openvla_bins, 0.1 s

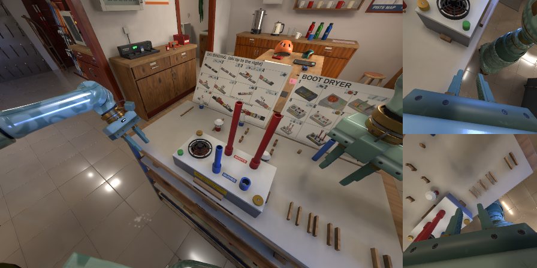R 301 83 299, -1 72 70, 42 64 -65, 34. L -225 38 509, 50 75 43, -38 64 -67, 32. Base. Camera 493, 0 -72 -70

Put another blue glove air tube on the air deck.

145 126 136 128 136 135 79 128 128 128 128 128 128 73 128 128 128
